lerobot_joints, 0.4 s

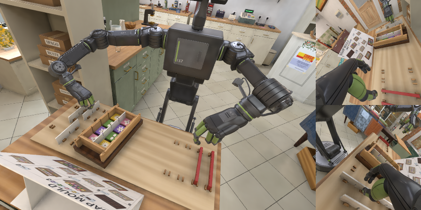R joints 74 71 -88 66 128 -81 -102, 432 -452 84, 0 1 -100, 3 100 1, 18, tips 15 30 124, 24 63 126, 6 64 125, -10 40 66, -21 39 60. L joints 72 37 -48 83 85 -84 -23, 557 154 250, 0 0 -100, -47 88 0, 60, tips 15 -9 125, 24 -84 125, 6 -84 126, -10 -40 66, -21 -39 59. Torso joints 458. Base. Camera 926 52 647, -75 -18 -64, -31 95 10
{"right_j1.pos": 73.6, "right_j2.pos": 70.6, "right_j3.pos": -87.6, "right_j4.pos": 65.8, "right_j5.pos": 128.2, "right_j6.pos": -80.6, "right_j7.pos": -101.6, "right_grip.pos": 19, "right_thumb_x.pos": 15.2, "right_thumb_y.pos": 30.5, "right_thumb_z.pos": 124.1, "right_index_x.pos": 24.0, "right_index_y.pos": 63.5, "right_index_z.pos": 125.6, "right_middle_x.pos": 6.4, "right_middle_y.pos": 63.6, "right_middle_z.pos": 125.1, "right_ring_x.pos": -9.7, "right_ring_y.pos": 40.4, "right_ring_z.pos": 65.9, "right_little_x.pos": -21.0, "right_little_y.pos": 39.4, "right_little_z.pos": 59.6, "left_j1.pos": 72.0, "left_j2.pos": 36.5, "left_j3.pos": -48.3, "left_j4.pos": 83.3, "left_j5.pos": 85.0, "left_j6.pos": -83.5, "left_j7.pos": -22.9, "left_grip.pos": 63, "left_thumb_x.pos": 14.9, "left_thumb_y.pos": -8.7, "left_thumb_z.pos": 124.6, "left_index_x.pos": 23.5, "left_index_y.pos": -84.0, "left_index_z.pos": 125.4, "left_middle_x.pos": 6.1, "left_middle_y.pos": -84.3, "left_middle_z.pos": 125.5, "left_ring_x.pos": -9.8, "left_ring_y.pos": -40.3, "left_ring_z.pos": 65.8, "left_little_x.pos": -21.5, "left_little_y.pos": -38.8, "left_little_z.pos": 59.4, "t1.pos": 458.2, "forward.pos": 0.0, "left.pos": 0.0, "turn_left.pos": 0.0}

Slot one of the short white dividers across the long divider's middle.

{"right_j1.pos": 72.7, "right_j2.pos": 70.1, "right_j3.pos": -87.6, "right_j4.pos": 65.2, "right_j5.pos": 128.3, "right_j6.pos": -80.0, "right_j7.pos": -102.1, "right_grip.pos": 19, "right_thumb_x.pos": 15.4, "right_thumb_y.pos": 30.4, "right_thumb_z.pos": 124.1, "right_index_x.pos": 24.0, "right_index_y.pos": 63.6, "right_index_z.pos": 125.6, "right_middle_x.pos": 6.4, "right_middle_y.pos": 63.6, "right_middle_z.pos": 125.1, "right_ring_x.pos": -9.8, "right_ring_y.pos": 40.7, "right_ring_z.pos": 65.6, "right_little_x.pos": -21.2, "right_little_y.pos": 39.5, "right_little_z.pos": 59.3, "left_j1.pos": 72.0, "left_j2.pos": 36.5, "left_j3.pos": -48.3, "left_j4.pos": 83.3, "left_j5.pos": 85.0, "left_j6.pos": -83.5, "left_j7.pos": -22.8, "left_grip.pos": 63, "left_thumb_x.pos": 14.9, "left_thumb_y.pos": -8.4, "left_thumb_z.pos": 124.5, "left_index_x.pos": 23.5, "left_index_y.pos": -84.2, "left_index_z.pos": 125.4, "left_middle_x.pos": 6.4, "left_middle_y.pos": -84.7, "left_middle_z.pos": 125.4, "left_ring_x.pos": -9.8, "left_ring_y.pos": -40.3, "left_ring_z.pos": 65.7, "left_little_x.pos": -21.3, "left_little_y.pos": -38.8, "left_little_z.pos": 59.4, "t1.pos": 458.2, "forward.pos": 0.0, "left.pos": 0.0, "turn_left.pos": 0.0}
